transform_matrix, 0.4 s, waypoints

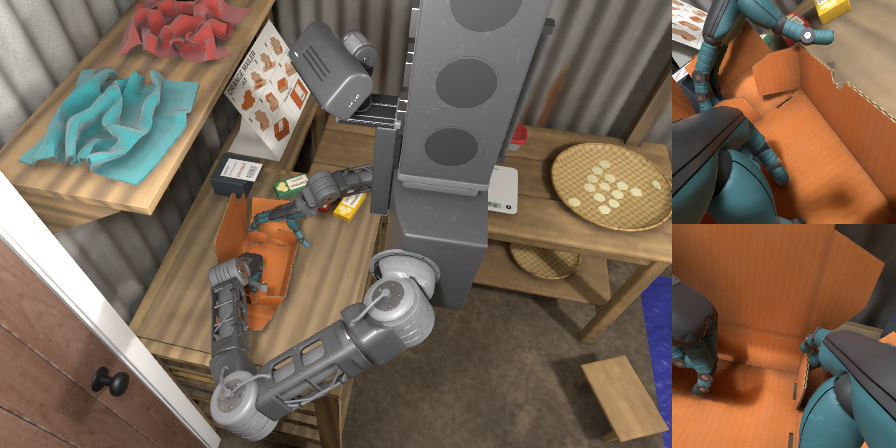R 394 -109 58, 8 39 -92, 99 -12 4, 96, tips 15 -36 107, 21 134 104, 4 129 109, -12 130 105. L 430 13 27, 1 0 -100, -3 100 0, 21, tips 15 -21 124, 15 -70 125, 7 -44 74, -10 -40 66. Base. Camera 65 652 1216, 12 -59 -80, -98 -19 -2
right matrix: 0.093 0.992 0.080 0.394 0.912 -0.117 0.394 -0.109 0.400 0.036 -0.916 0.058; gripper: 0.096; thumb: 0.015 -0.036 0.107; index: 0.021 0.134 0.104; middle: 0.004 0.129 0.109; ring: -0.012 0.130 0.105
left matrix: -1.000 -0.031 0.006 0.430 -0.031 1.000 0.000 0.013 -0.006 0.000 -1.000 0.027; gripper: 0.021; thumb: 0.015 -0.021 0.124; index: 0.015 -0.070 0.125; middle: 0.007 -0.044 0.074; ring: -0.010 -0.040 0.066
base: 0.000 0.000 0.000

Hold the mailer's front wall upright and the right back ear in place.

right matrix: 0.098 0.993 0.073 0.389 0.914 -0.119 0.389 -0.109 0.395 0.029 -0.918 0.046; index: 0.017 0.113 0.116; middle: 0.004 0.130 0.109
left matrix: -1.000 -0.029 0.006 0.426 -0.029 1.000 -0.004 0.015 -0.006 -0.005 -1.000 0.014; gripper: 0.025; thumb: 0.012 -0.021 0.125; index: 0.014 -0.079 0.126; ring: -0.010 -0.041 0.067
